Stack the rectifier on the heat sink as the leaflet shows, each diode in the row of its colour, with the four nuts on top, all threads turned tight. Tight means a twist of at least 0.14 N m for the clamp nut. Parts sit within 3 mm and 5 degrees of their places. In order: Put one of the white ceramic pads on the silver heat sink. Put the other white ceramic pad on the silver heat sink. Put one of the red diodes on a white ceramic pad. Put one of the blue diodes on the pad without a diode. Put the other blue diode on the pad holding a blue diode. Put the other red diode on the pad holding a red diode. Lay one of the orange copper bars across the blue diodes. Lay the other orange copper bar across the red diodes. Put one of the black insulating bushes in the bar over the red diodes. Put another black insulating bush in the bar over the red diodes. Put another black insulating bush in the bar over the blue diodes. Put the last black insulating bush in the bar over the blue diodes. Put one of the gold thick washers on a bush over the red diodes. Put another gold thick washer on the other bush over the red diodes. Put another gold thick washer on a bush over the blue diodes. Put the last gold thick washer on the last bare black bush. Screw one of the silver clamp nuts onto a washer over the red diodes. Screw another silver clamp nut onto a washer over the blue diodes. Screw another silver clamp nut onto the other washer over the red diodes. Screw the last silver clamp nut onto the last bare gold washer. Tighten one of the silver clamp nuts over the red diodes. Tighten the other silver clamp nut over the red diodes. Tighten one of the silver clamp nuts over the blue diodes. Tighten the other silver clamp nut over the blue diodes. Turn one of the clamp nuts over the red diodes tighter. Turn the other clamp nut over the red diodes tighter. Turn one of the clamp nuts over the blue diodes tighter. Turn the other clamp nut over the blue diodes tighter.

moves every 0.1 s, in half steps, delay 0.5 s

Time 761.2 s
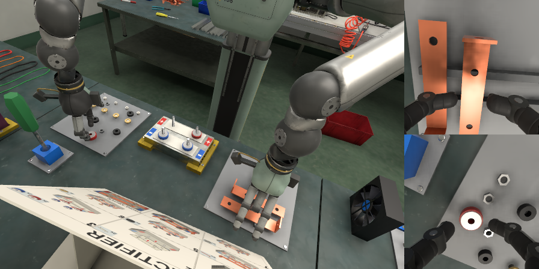C546 R432619356500600500484500599039t500471645i523601631m500527647r477602630e432514424 L554620312500600500544500590030t500525629i523398629m500478631r477397629e612515344

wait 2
R499500503
R499504503
R502508504
R502510504
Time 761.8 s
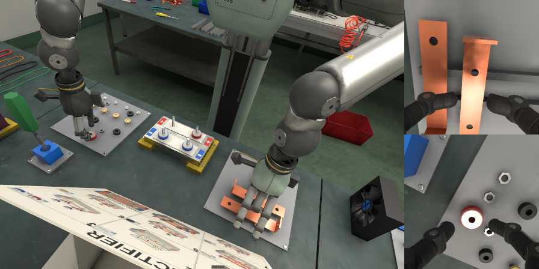C546 R432619356500600500484500599039t500471645i523601631m500527647r477602630e432514424 L553620312500600500544500590030t500525629i523398629m500478631r477397629e612515344

R501510502
R501508502
R501508502
R501510502
hold
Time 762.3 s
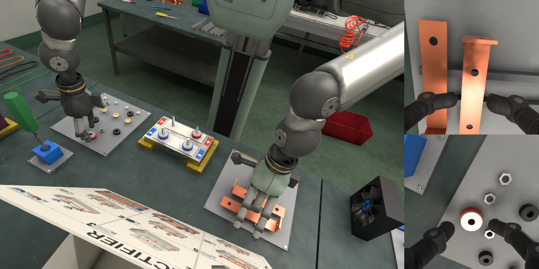C546 R432620356500600500484500599039t500471645i523601631m500527647r477602630e432515424 L553620312500600500544500590030t500525629i523398629m500478631r477397629e612515344

R501502502
Rt500502500i500502498m500498500
Rt500505500m500495500
Rm500495500
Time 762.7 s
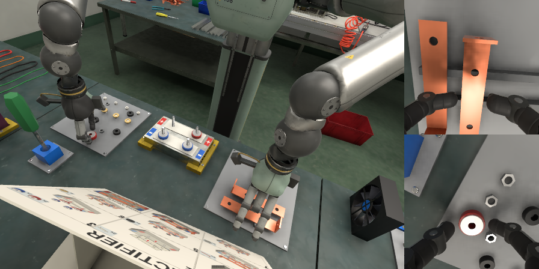C546 R432622356500600500484500599039t500471645i523601631m500527647r477602630e432516423 L553620312500600500544500590030t500525629i523398629m500478631r477397629e612515344

Rt500505500m500495500
Rt500505500m500495500
Rt500501500m500499500
R500498504t500504499i500502498m500493498
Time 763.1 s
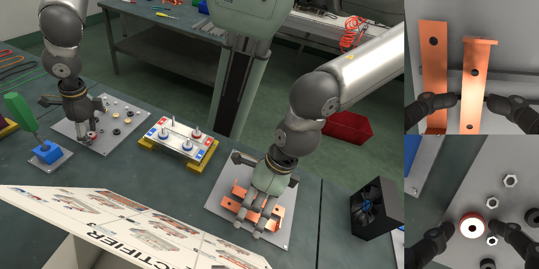C546 R432623356500600500484500599037t500472645i523600631m500526647r477602630e432517423 L553620312500600500544500590030t500525629i523398629m500478631r477397629e612515344

Rt500507497i500499501m500487495r500497503
Rt500511496i500495504m500483493r500493506
Ri500493505m500484494r500492506
Rt500511497i500493505m500484495r500493506
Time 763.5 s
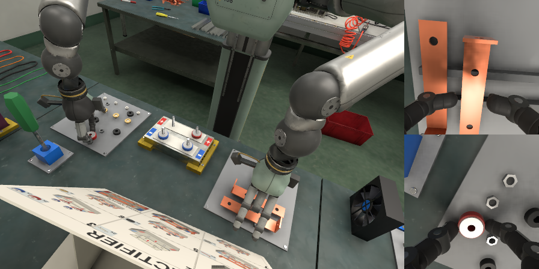C546 R432623356500600500484500599029t500476645i523600631m500523647r477602630e432517423 L554620312500600500544500590030t500525629i523398629m500478631r477397629e612515344

Ri500493505r500494505
Ri500493504r500493504
R501496502i500493504r500495503
R501486502
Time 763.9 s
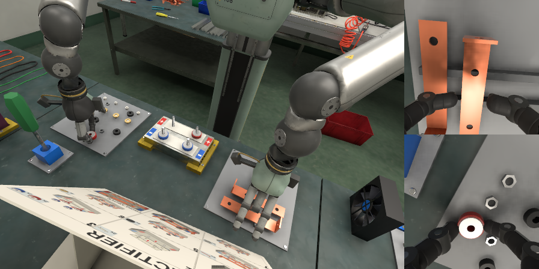C546 R432623356500600500484500599026t500477645i523597634m500521646r477598633e432517423 L553620312500600501544500590030t500525629i523398629m500478631r477397629e612515344

R503472501i500494503
R508450503
R516432506i500495503
R533422510i500496502
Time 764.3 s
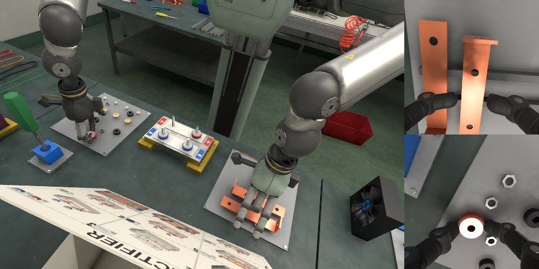C546 R432623356500600500484500599026t500477645i523588640m500521646r477588640e432517423 L553620312500600501544500590030t500525629i523398629m500478631r477397629e612515344

R550424511
R570448516
R588476519
R596492520
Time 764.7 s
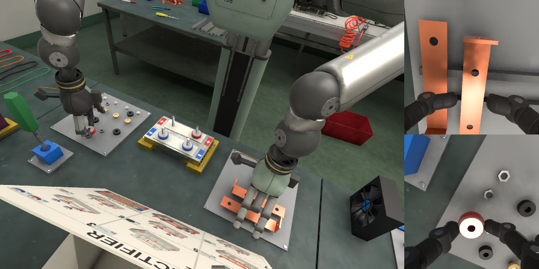C546 R433617356500600500484500599026t500477645i523582643m500521646r477584643e432513424 L553621312500600501544500590030t500525629i523398629m500478631r477397629e612515344

R597496519
R598498521e521496478
R599500523
R599498523
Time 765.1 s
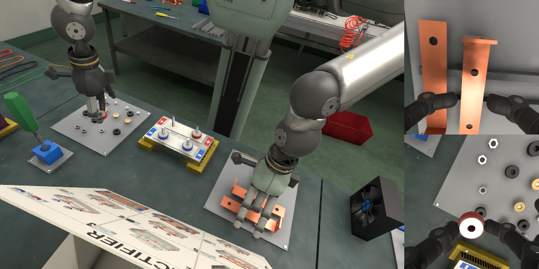C546 R444603358500600500484500599026t500477645i523578645m500521646r477583643e431505427 L554620312500600500544500590030t500525629i523398629m500478631r477397629e612515344

R596498520
R588500519
R574500516e536492472
R553502512e529482481
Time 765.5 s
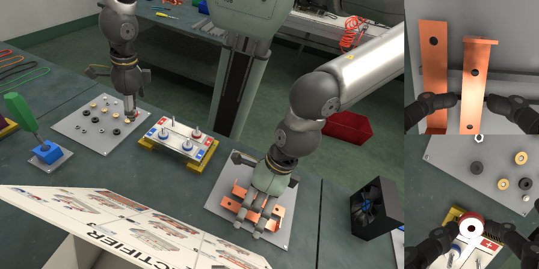C546 R468602363500600500484500599026t500477645i523578645m500521646r477583643e434504424 L554621312500600501544500590030t500525629i523398629m500478631r477397629e612515344

R533502510e522488486
Re510496493
R502498504
hold
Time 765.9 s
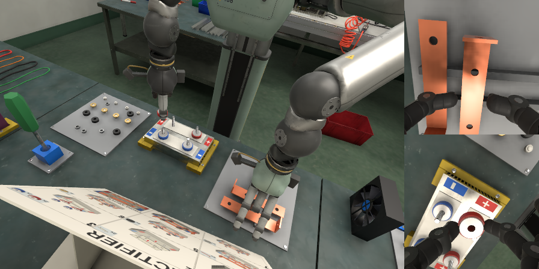C546 R488602367500600500484500599026t500477645i523578645m500521646r477583643e441504418 L554621312500600501544500590030t500525629i523398629m500478631r477397629e612515344

hold
hold
hold
R499500503
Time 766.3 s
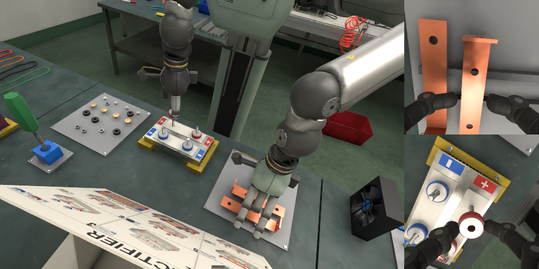C546 R494603368500600500484500599026t500477645i523578645m500521646r477583643e446501415 L554621312500600501544500590030t500525629i523398629m500478631r477397629e612515344

R496504502
R496506502
R497508503
R499508503
R499508503
R499510503
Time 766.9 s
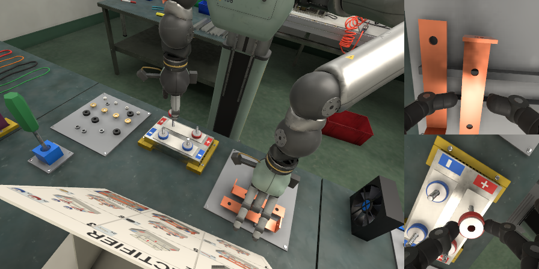C546 R494603368500600500484500599026t500477645i523578645m500521646r477583643e445501415 L554621312500600501544500590030t500525629i523398629m500478631r477397629e612515344

R499514503
R499494503
hold
hold
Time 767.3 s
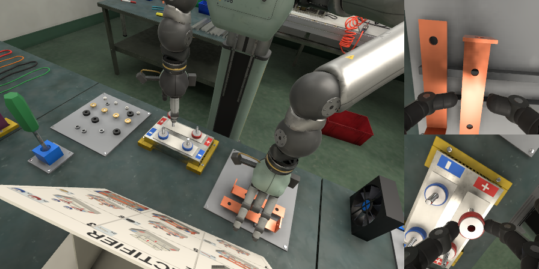C546 R494605368500600500484500599026t500477645i523578645m500521646r477583643e445502415 L554620312500600501544500590030t500525629i523398629m500478631r477397629e612515344

hold
hold
hold
R501502502
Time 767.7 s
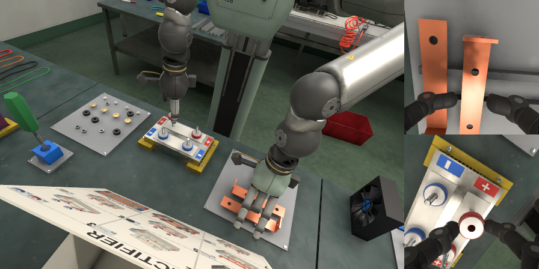C546 R494605368500600500484500599026t500477645i523578645m500521646r477583643e445503414 L554621312500600501544500590030t500525629i523398629m500478631r477397629e612515344

R499504503
R499508503
R499512503
R499510503
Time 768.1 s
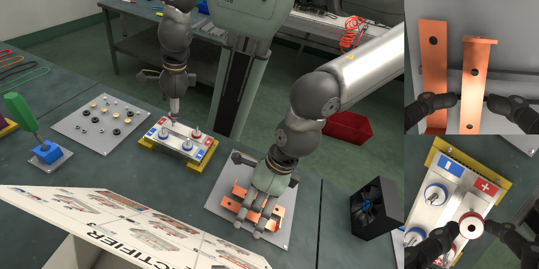C546 R494605368500600500484500599026t500477645i523578645m500521646r477583643e445503415 L554621312500600501544500590030t500525629i523398629m500478631r477397629e612515344

R497508503
R497508503
R497510503
R497510503
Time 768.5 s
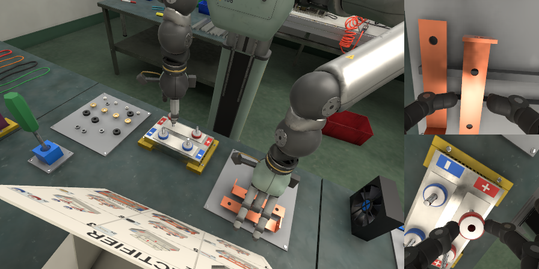C546 R494606368500600500484500599026t500477645i523578645m500521646r477583643e445503414 L554620312500600500544500590030t500525629i523398629m500478631r477397629e612515344

R496508502
R496508502
R497510503
R497510503
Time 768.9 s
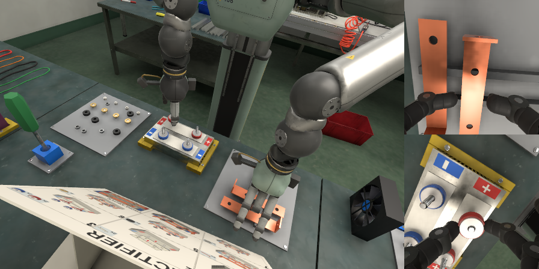C546 R494609368500600500484500599026t500477645i523578645m500521646r477583643e445505414 L554621312500600501544500590030t500525629i523398629m500478631r477397629e612515344

R496510502
R495510504
R495508504
R495506504
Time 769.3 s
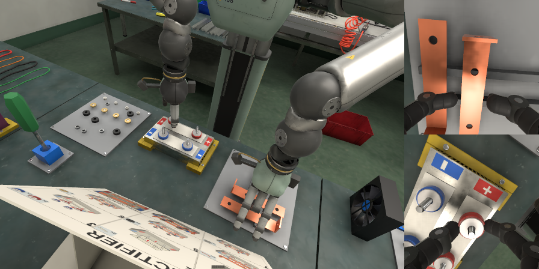C546 R494610368500600500484500599026t500477645i523578645m500521646r477583643e445506413 L554621312500600501544500590030t500525629i523398629m500478631r477397629e612515344

hold
hold
hold
R499498503
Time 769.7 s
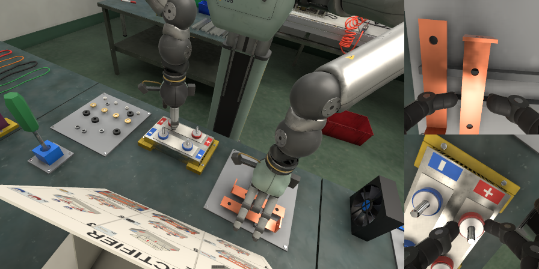C546 R494613368500600500484500599026t500477645i523578645m500521646r477583643e445508413 L554621312500600501544500590030t500525629i523398629m500478631r477397629e612515344

hold
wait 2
R499498503
hold
hold
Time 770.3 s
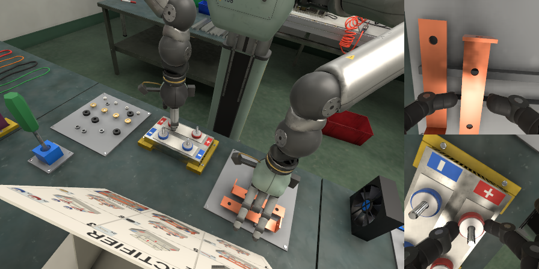C546 R494614368500600500484500599026t500477645i523578645m500521646r477583643e445508413 L554621312500600501544500590030t500525629i523398629m500478631r477397629e612515344

hold
Rt500507498m500489497r500504498
Rt500502499m500497499r500501499
Rt500499500m500501500r500499500
Rr500499501
Rt500499500
Rt500499500m500501500
Rt500497500i500504498m500503500r500502499
Rt500497500r500503498
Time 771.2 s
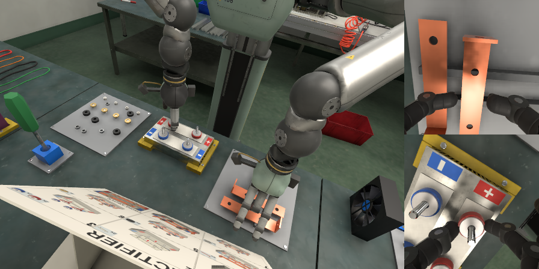C546 R494614368500600500484500599028t500477645i523578645m500522647r477584643e446508413 L554621312500600501544500590030t500525629i523398629m500478631r477397629e612515344

Ri500508496r500505497
Ri500513492r500510493
Ri500513492r500509494
R497492503i500513491r500511491
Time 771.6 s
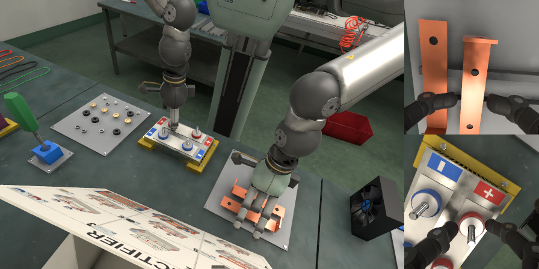C546 R494614368500600500484500599031t500475645i523578645m500523647r477584643e446508413 L554621312500600501544500590030t500525629i523398629m500478631r477397629e612515344

R497480503i500510492r500508494
R497462503i500507494
R491448504500502500500i500505496r500505496
R463454509500510500500r500503497
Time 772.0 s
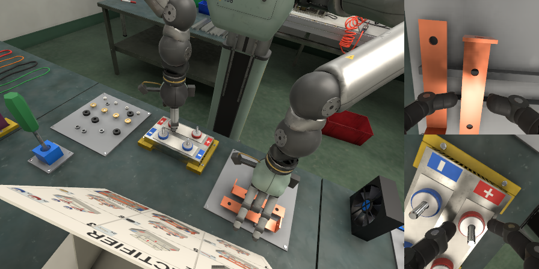C546 R494614368500600500484500599036t500473645i523586641m500526647r477589640e446508413 L554621312500600501544500590030t500525629i523398629m500478631r477397629e612515344

R430470515500520500500
R408486520500526500500
R395496523500528500500
R395500523500530500500r500502498e447502560
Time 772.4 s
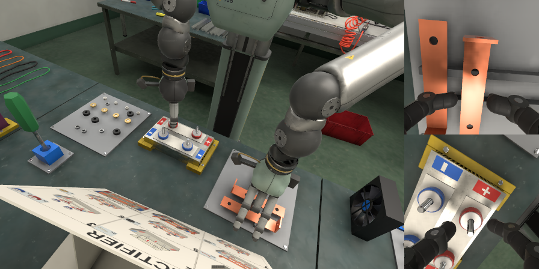C546 R493609368500600500484500599036t500472645i523599631m500526647r477599632e445506414 L554621312500600501544500590030t500525629i523398629m500478631r477397629e612515344

R397500523500530500500e455504556
R398500522500530500500e460506554
R398500520500530500500r500502498e466506552
R394500522501530502500
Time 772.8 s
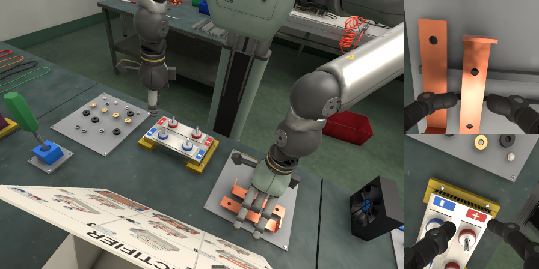C546 R477602371500600500500500600036t500472645i523603629m500526647r477599633e436502423 L554621312500600501544500590030t500525629i523398629m500478631r477397629e612515344

R396502521499528503500
R407512520498522501500
R421518519500516500500
R446518512501508502500
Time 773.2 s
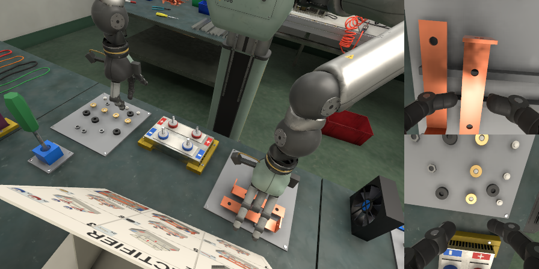C546 R454603376501600500523500597036t500472645i523603629m500526647r477598634e425503436 L554620312500600500544500590030t500525629i523398629m500478631r477397629e612515344

R470514506
R488508503
R499500503
hold
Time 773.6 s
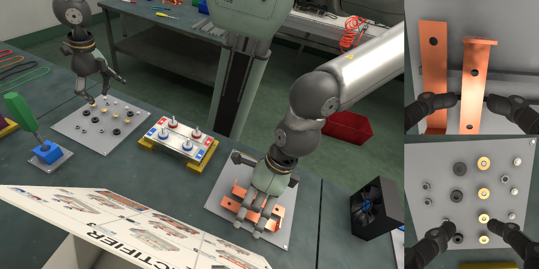C546 R432605380501600500541500591036t500472645i523603629m500526647r477596635e419506447 L553620312500600500544500590030t500525629i523398629m500478631r477397629e612515344

hold
Rt500499500m500501500r500503498
Rt500492503m500508502
Rt500476505m500524504r500504497
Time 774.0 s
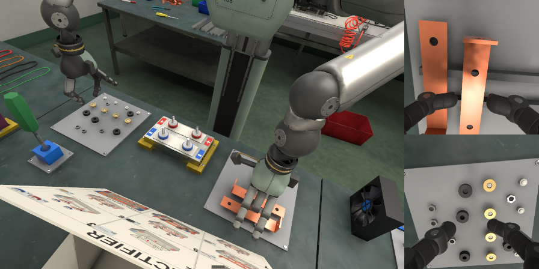C546 R426607381500600500543500590036t500472645i523603629m500526647r477596635e417508449 L553620312500600500544500590030t500525629i523398629m500478631r477397629e612515344

Rt500464503m500536502r500505496
Rt500461498m500538498r500504496
Rm500527496
Rt500484496m500514496
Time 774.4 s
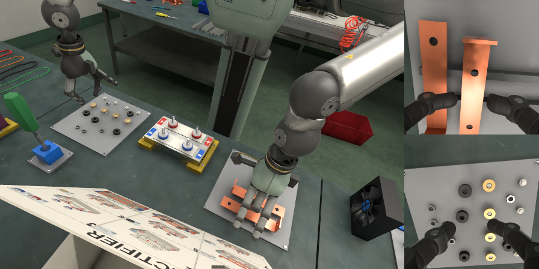C546 R426607381500600500543500590036t500472645i523603629m500526647r477596635e417508450 L553620312500600500544500590030t500525629i523398629m500478631r477397629e612515344

Rt500490497
Rt500494498
Rt500497499
L501502502
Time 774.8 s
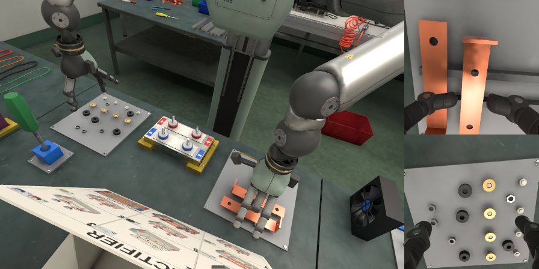C546 R426607381500600500543500590111t500437649i523603629m500565649r477601630e417508450 L553620312500600500544500590030t500525629i523398629m500478631r477397629e612515344

L500506504
L498508505
L499510503
L501510502
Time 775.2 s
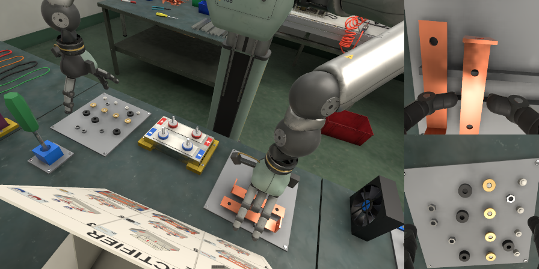C546 R426607381500600500543500590126t500425645i523603629m500574647r477602629e417508450 L553620312500600500544500590030t500525629i523398629m500478631r477397629e612515344

L502508504
L499508503
L501508502
hold
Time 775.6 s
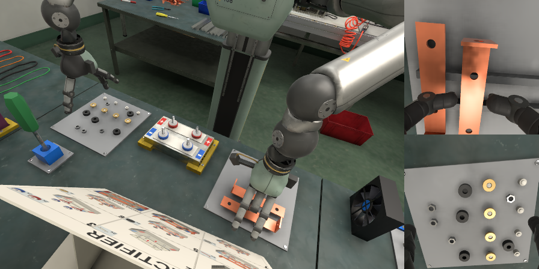C546 R426607381500600500543500590126t500424645i523603629m500574646r477602629e417508450 L553622312500600500544500590030t500525629i523398629m500478631r477397629e612516344

hold
Lt500497500m500502500
Lt500495500m500505500
Lt500495500m500505500
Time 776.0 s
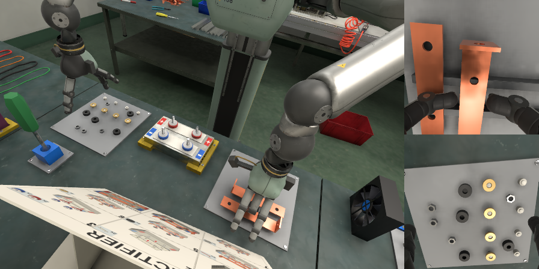C546 R426607381500600500543500590126t500424645i523603629m500574646r477602629e417508450 L553624312500600501544500590030t500525629i523398629m500478631r477397629e611518344

Lt500496500m500505500
Lt500501499m500501499
Lt500499498i500503502m500504497r500503503
Li500506505m500505497r500506505
Lt500497498i500506505m500506498r500506505
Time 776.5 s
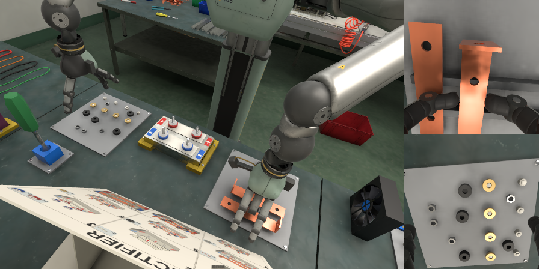C546 R426607381500600500543500590126t500424645i523603629m500574646r477602629e417508450 L553625312500600500544500590026t500523629i523398629m500479631r477397629e611518344

Lt500496499i500506505r500506505
Lt500495498i500506505m500507497r500506505
Li500507505m500507497r500507505
Li500507504r500506504
Li500507504r500504503
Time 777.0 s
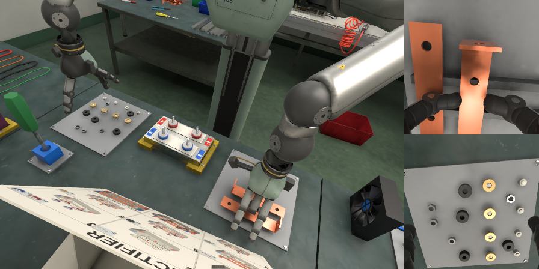C546 R426607381500600500543500590126t500424645i523603629m500574646r477602629e417508450 L553625312500600500544500590022t500522629i523400631m500482630r477400631e611518344

L499500503i500507504r500505503
Li500507504
Li500507504r500502501
Li500506503r500502501
